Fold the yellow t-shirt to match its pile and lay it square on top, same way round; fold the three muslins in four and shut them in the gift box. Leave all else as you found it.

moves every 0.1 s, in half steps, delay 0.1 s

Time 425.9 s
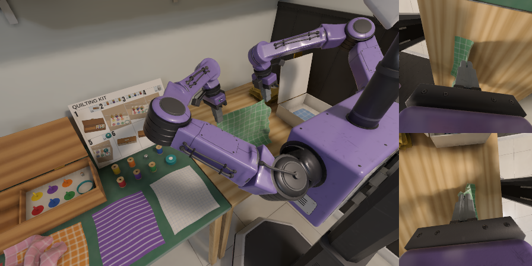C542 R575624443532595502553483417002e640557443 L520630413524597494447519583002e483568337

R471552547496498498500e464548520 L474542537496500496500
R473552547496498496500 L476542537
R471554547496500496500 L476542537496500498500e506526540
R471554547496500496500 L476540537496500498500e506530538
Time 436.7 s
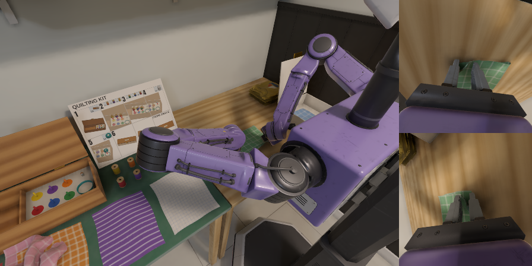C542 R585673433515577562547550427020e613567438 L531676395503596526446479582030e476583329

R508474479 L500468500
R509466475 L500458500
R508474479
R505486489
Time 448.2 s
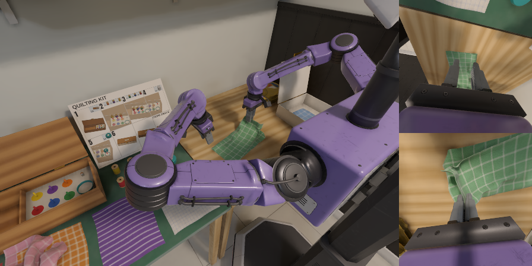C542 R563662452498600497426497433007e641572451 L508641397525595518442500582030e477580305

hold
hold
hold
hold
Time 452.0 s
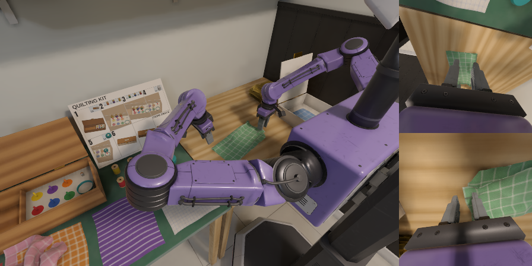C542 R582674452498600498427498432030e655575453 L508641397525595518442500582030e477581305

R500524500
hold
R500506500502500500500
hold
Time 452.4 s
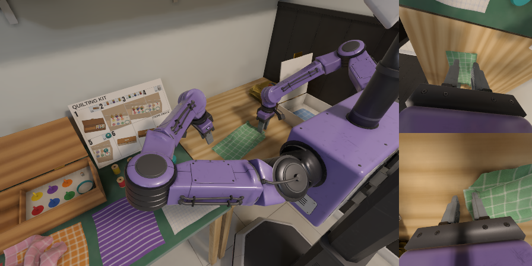C542 R583678452498600498427498432030e654578454 L508641397525595518442500582030e477580305

hold
hold
R498502498500500500494
R496502496
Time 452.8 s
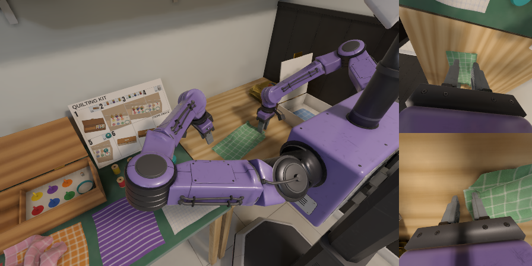C542 R583678452498600499427498432030e654578454 L508641397525595518442500582030e477580305

R493502493500500500494
R493502493
R491502491500500500494
R491502493
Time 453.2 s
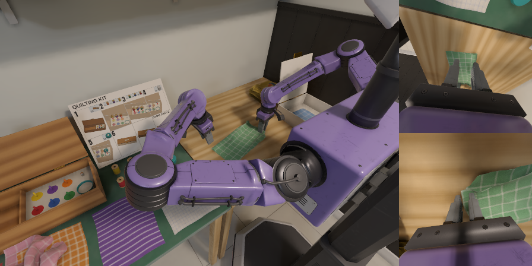C542 R582678451498600499427498432013e653578454 L508641397525595518442500582030e477580305

R493502495500500500496
R496502496
R498502498500500500497
hold
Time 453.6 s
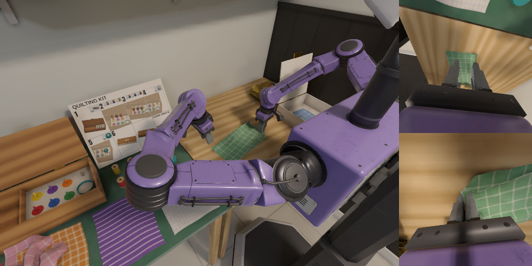C542 R581677450498600499427498432006e652577454 L508641397525595518442500582030e477580305

R502506500498500498497
hold
hold
R500502500500500500500
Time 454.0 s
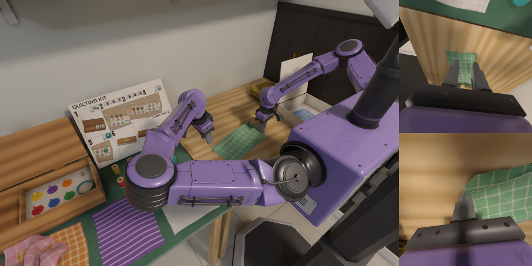C542 R581678450499600499427498432002e652577454 L508641397525595518442500582030e477580305

R500496500500500500504
R502484498
R505474491500504500500
R510468479500508500500
R514478466500514500500e515482494
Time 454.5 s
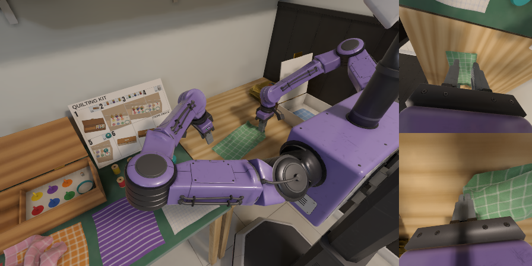C542 R581675449499600499426498432002e652576453 L508641397525595518442500582030e477580305

R518494458500516500500e510488495
R516506462500516500500e504494498
Re500498498
hold
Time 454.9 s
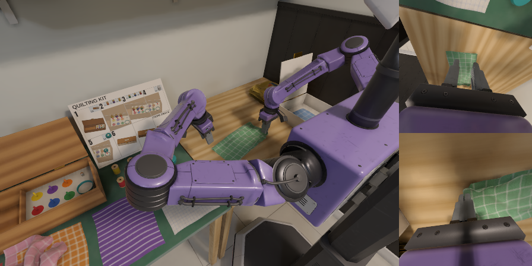C542 R583674443498600499421498439002e654574452 L508641397525595518442500582030e477581305

R502502496
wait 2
R502508496
R501512494
R501514494
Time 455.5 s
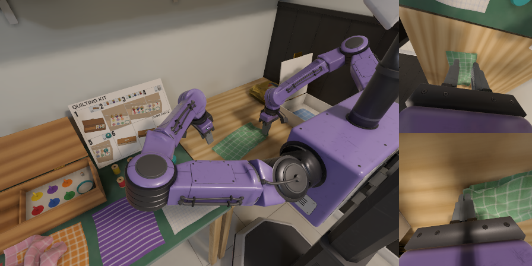C542 R584675442498600499420498440002e654574452 L508641397525595518442500582030e477581305

hold
hold
R500500500
hold
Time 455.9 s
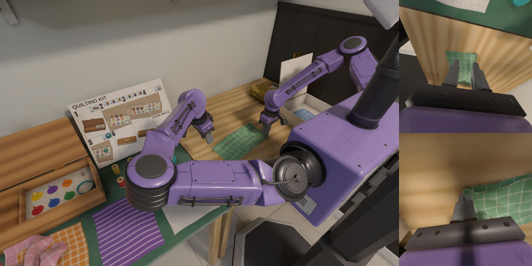C542 R584676442498600499420498440002e653574453 L508641397525595518442500582030e477581305

hold
R500500500500500500540
R500500500500500500540
R500500500500500500537
hold
R500492500
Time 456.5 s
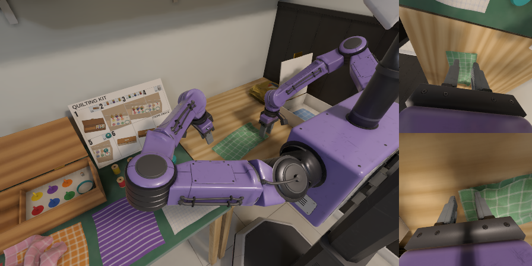C542 R584676442498600499420498440044e653574453 L508641397525595518442500582030e477581305

R500482500
R496468504500498500500
R491456513498494502500
R490458517
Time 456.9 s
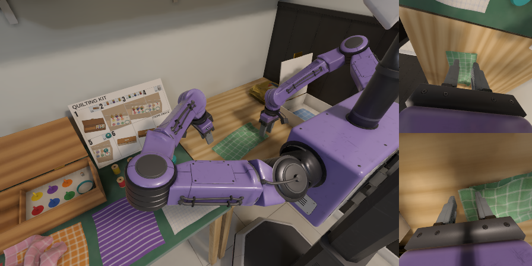C542 R584674442498600499420498440044e654573452 L508641397525595518442500582030e477581305

R492470515498494502500
hold
hold
R500498500
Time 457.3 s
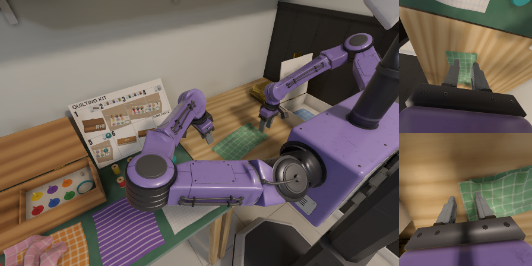C542 R582669444497600498422497437044e656571451 L508641397525595518442500582030e477581305

hold
R498500502
R486496518498496504500e503514506
R473494533495492507500e501520508
R468500542495492507500e497528510
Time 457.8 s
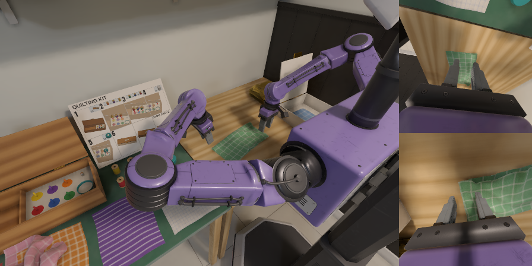C542 R582669445497600498423496437044e656572452 L508641397525595518442500582030e477581305

R470512539494492505500e487526509
R479514528
hold
hold
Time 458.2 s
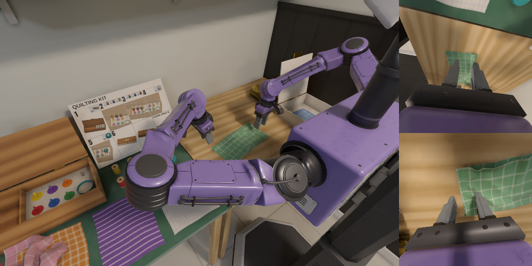C542 R577669451494600495426492434044e655576453 L508641397525595518442500582030e477580305

hold
hold
R500516504500504500500
R501530508500508500500
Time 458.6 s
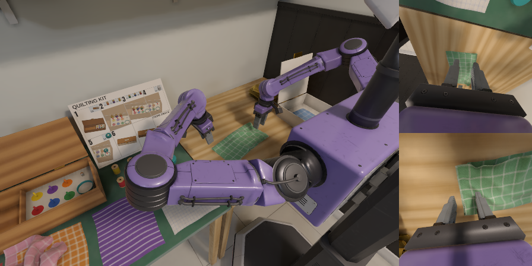C542 R577670451494600494426492433044e654576453 L508641397525595518442500582030e477580305

R501542508
R501542506
R500534504
R500526500
